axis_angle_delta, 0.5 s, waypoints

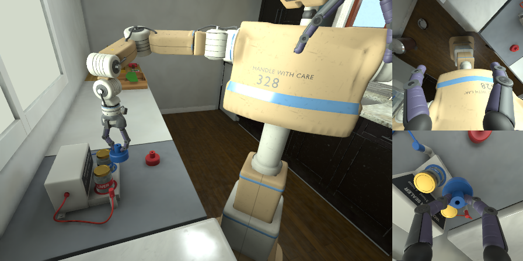R 331 -526 172, 0 0 -100, -23 97 0, 17, tips 0 -17 146, 0 17 146. L 275 72 579, 0 0 -100, 0 -100 0, 126, tips 0 75 146, 0 -74 147. Base. Camera 759 2 609, -79 -37 -48, -45 89 6

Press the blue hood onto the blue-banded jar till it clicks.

right position: 0.5 -8.4 0.8; rotation: -0.13 -0.05 -0.99 1.6; gripper: 0.3; thumb: 0.0 2.7 -1.4; index: 0.0 -3.8 -2.2
left position: 0.0 0.0 0.0; rotation: -0.89 -0.46 0.06 0.1
base: 0.0 0.0 0.0
